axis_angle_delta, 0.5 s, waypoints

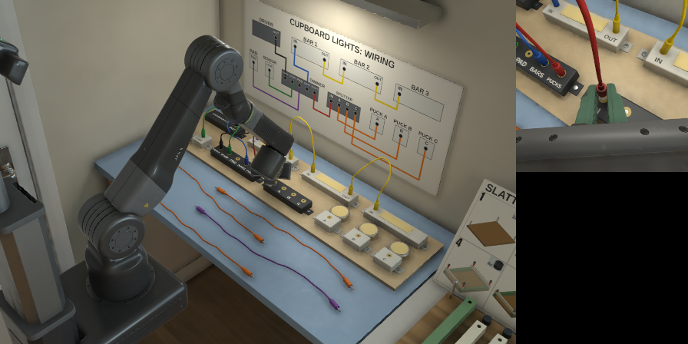R 643 23 79, 60 41 -69, 56 -83 0, 12. Camera -469 -955 1233, 57 54 -61, 69 -72 1

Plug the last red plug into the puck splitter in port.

position: 0.0 0.1 -0.3; rotation: -0.59 0.80 0.10 3.5; gripper: 0.0
